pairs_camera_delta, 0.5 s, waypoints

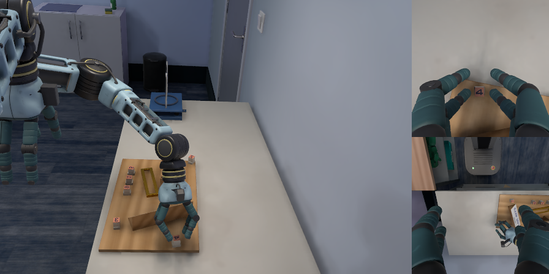R -291 25 580, -8 85 52, -8 -52 85, 112, tips 19 -66 131, 19 66 131, -19 66 131, -19 -66 131. L -73 245 880, 5 100 4, -97 6 -24, 30, tips 19 23 131, 19 -23 131, -19 -23 131, -19 23 131. Camera 746, 8 -85 -52

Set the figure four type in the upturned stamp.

R: position x=+0 y=+0 z=+0 | L: position x=-1 y=+23 z=+15 rotation rx=+0.0 ry=-0.5 rz=-0.2 thumb thumb_x=+0 thumb_y=+0 thumb_z=+0 index index_x=+0 index_y=+0 index_z=+0 middle middle_x=+0 middle_y=+0 middle_z=+0 ring ring_x=+0 ring_y=+0 ring_z=+0
